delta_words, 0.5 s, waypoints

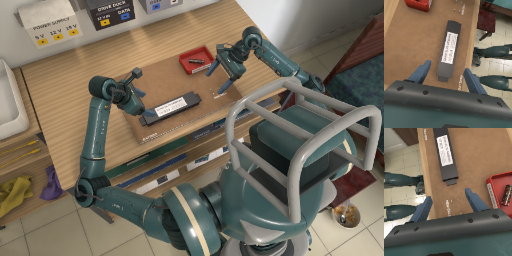R 135 852 637, -50 83 -27, -48 0 88, 80. L -109 837 521, 51 82 27, 48 -1 -88, 80. Base. Camera 1751, 5 89 46, 100 -6 0

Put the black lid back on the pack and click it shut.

done
